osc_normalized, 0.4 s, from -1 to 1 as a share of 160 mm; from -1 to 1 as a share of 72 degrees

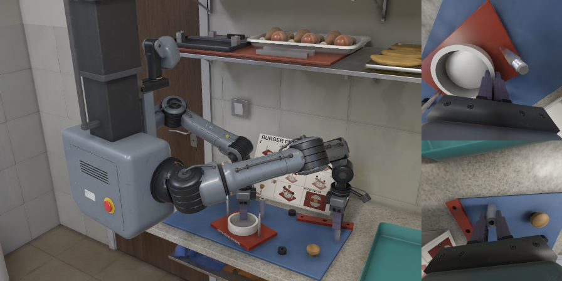R 590 -420 78, 0 0 -100, -97 -26 0, 21. L 463 -98 48, 0 0 -100, 81 59 0, 8. Base. Camera -685 -994 951, 68 63 -38, 67 -74 -3

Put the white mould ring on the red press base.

[0.000, 0.000, 0.000, 0.000, 0.000, 0.000, 0.78, 0.000, 0.000, 0.000, 0.000, 0.000, 0.000, 0.36, 0.000, 0.000, 0.000]
